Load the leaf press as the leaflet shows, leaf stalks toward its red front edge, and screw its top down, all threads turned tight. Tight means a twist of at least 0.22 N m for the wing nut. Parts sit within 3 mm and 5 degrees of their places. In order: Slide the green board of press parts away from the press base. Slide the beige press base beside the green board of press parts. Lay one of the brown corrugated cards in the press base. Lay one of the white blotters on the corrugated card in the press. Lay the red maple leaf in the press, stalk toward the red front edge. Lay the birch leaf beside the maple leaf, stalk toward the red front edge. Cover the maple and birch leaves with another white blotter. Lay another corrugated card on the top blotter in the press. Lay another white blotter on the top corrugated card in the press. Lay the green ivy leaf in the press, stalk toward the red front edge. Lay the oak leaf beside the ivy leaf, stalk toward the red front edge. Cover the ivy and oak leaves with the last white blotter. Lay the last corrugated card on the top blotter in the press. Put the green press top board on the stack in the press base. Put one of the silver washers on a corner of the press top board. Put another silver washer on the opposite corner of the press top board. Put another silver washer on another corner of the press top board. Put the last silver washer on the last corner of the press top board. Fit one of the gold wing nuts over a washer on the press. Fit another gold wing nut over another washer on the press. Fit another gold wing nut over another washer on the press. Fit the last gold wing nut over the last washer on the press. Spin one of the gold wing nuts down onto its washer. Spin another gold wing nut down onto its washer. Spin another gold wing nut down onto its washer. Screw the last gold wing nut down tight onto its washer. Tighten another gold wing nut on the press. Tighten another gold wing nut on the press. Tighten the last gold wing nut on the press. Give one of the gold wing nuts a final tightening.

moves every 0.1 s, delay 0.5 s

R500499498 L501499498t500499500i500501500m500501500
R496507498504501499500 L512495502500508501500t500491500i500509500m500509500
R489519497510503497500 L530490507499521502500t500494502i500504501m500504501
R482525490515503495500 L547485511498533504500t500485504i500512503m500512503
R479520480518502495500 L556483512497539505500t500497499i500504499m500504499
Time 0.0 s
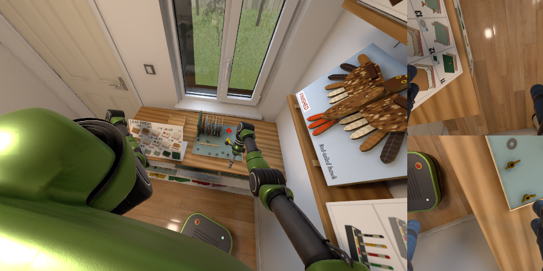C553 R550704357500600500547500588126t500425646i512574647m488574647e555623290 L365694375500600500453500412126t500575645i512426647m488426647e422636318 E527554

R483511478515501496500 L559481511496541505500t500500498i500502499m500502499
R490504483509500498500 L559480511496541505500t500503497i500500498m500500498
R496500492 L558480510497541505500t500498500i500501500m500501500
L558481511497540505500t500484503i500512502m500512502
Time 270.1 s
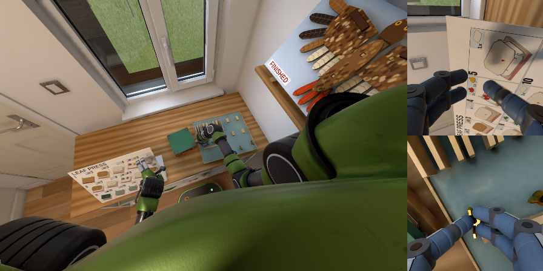C564 R497733349500600500600500496001t500489645i512506646m488507646e544653271 L416679299440537571513592463018t500518646i512483646m488483647e432637181 E480564

hold
Rt500501500
hold
R501502500t500501500
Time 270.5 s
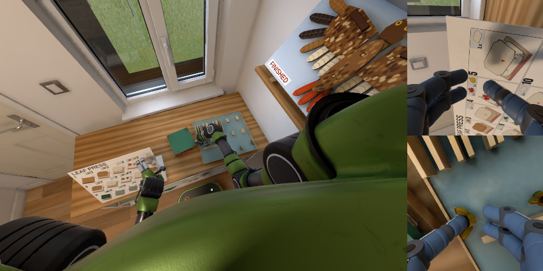C564 R497733349500600500600500495021t500480646i512518647m488517647e544653271 L416679299440537571513592463018t500518646i512483646m488483647e432637181 E480564

R502505500
R502505500
R501503500
hold
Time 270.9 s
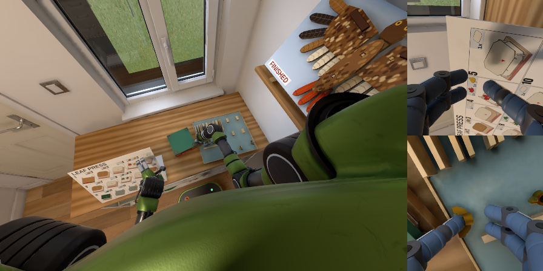C564 R497733349500600500600500496023t500479646i512519647m488518647e544653271 L416679299440537571513592463018t500518646i512483646m488483647e432637181 E480564

hold
hold
Rt500505500i500495500m500494500
R501500500500499500500
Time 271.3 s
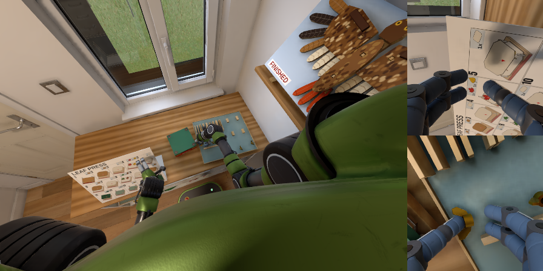C564 R497735349500600500600500495022t500479646i512519647m488518647e544653271 L416679299440537571513592463018t500518646i512483646m488483647e432637181 E480564

Rt500506500i500495500m500494500
Rt500506500i500495500m500494500
Rt500506500i500495500m500494500
Rt500506500i500495500m500494500
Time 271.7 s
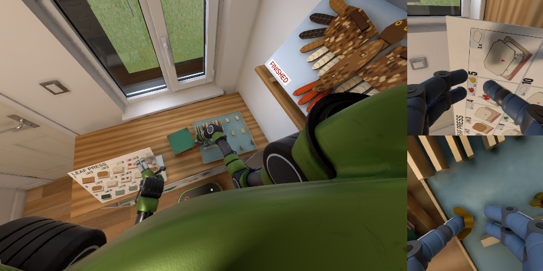C564 R497735349500600500600500495019t500481646i512517647m488516647e544653271 L416679299440537571513592463018t500518646i512483646m488483647e432637181 E480564

R500500499t500501500i500495500m500498500
Ri500497500m500499499
Rt500507497i500497498m500494497
Rt500512495i500494497m500490496
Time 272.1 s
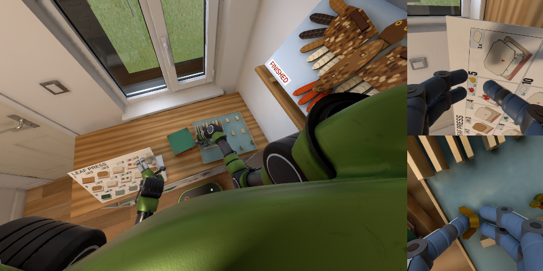C564 R497735349500600500600500496007t500488646i512512647m488511647e544653271 L416679299440537571513592463018t500518646i512483646m488483647e431637181 E480564

Rt500516493i500491496m500488495
Rt500514494m500488495
Rt500509496i500497499
Rt500506497i500499499m500489495
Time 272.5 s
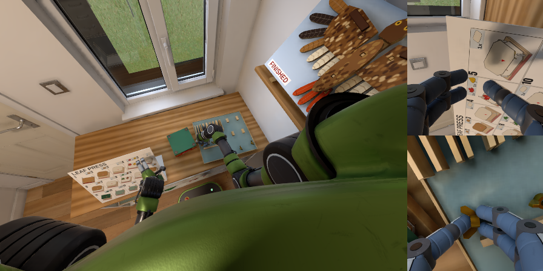C564 R497735349500600500600500496005t500488646i512510647m488510647e544653271 L416679299440537571513592463018t500518646i512483646m488483647e431637181 E480564

R501495499
R501487499t500507497
R497473502i500499500m500489496
R491459506
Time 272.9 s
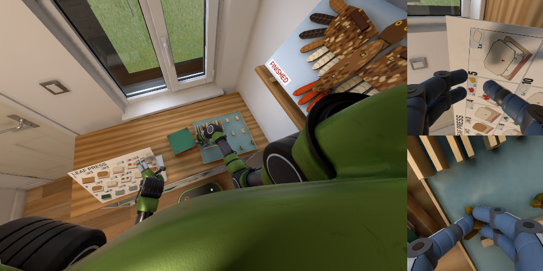C564 R497735349500600500600500496000t500492645i512506645m488510647e544653271 L416679299440537571513592463018t500518646i512483646m488483647e432637181 E480564

R477452510501499501500
R462453513502498502500t500504499i500501501m500491497
R446463514502497502500m500491496
R435476515502497502500
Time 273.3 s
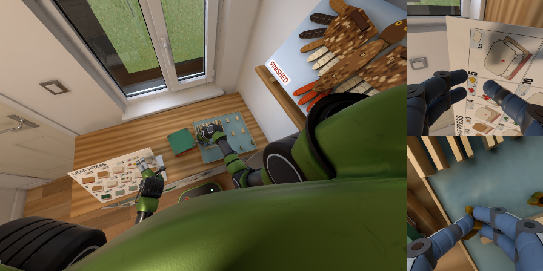C564 R497730349500600500600500496000t500491645i512507645m488510647e544653270 L416679299440537571513592463018t500518646i512483646m488483647e431637181 E480564

R429488514502498502500i500501500
R426495513502498503500t500505498i500498499
R425498511501498502500t500506497i500497498m500491496
R424499510499498500500t500508497i500496498m500490496
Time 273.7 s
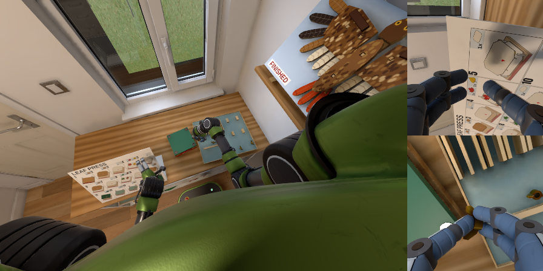C564 R484715354498600502600502499001t500491645i512507646m488510647e542653274 L416679299440537571513592463018t500518646i512483646m488483647e431637181 E480564

R425504508497498498500t500509496i500496498m500488495
R426512507497499497500t500510495i500496498
R440514504497499497500t500511495i500495498m500486494
R463510502
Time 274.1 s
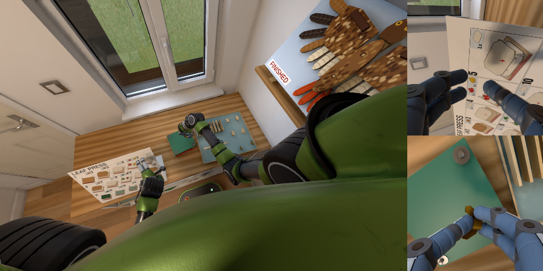C564 R462714358497600504600503501000t500491645i512506645m488510647e532650286 L416679299440537571513592463018t500518646i512483646m488483647e432637181 E480564

Rt500510496
hold
Rt500506498i500498499m500488495
hold
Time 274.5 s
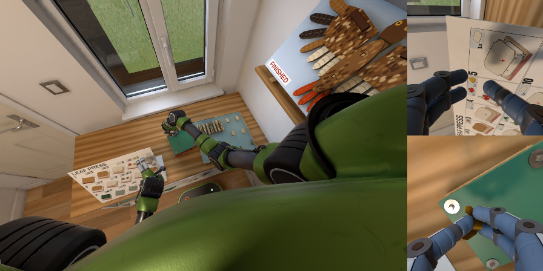C564 R438717361500600500600500502000t500492644i512506645m488510647e514641301 L416679299440537571513592463018t500518646i512483646m488483647e432637181 E480564

hold
Rm500489495
hold
R500499501
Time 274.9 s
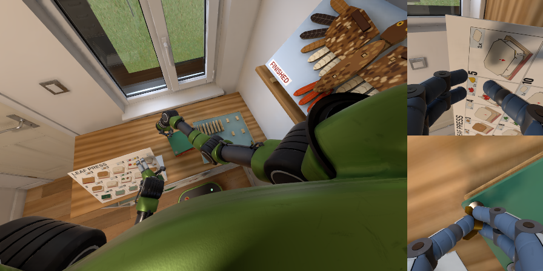C564 R434718361501600500600499503000t500492645i512506645m488510647e510639303 L416679299440537571513592463018t500518646i512483646m488483647e432637180 E480564

hold
hold
hold
R511498496500501501500
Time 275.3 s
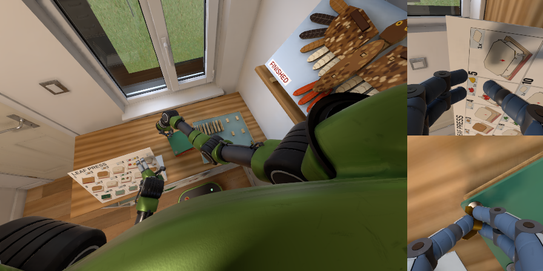C564 R434718361501600500600499503000t500491645i512506645m488510647e511639303 L416679299441537571513592463018t500518646i512483646m488483647e432637180 E480564

R523496492
R535497488500502500500
R541497486501502500500
R544499485t500508497i500496498m500488495
R544500485500502500500t500509496i500495498m500487494
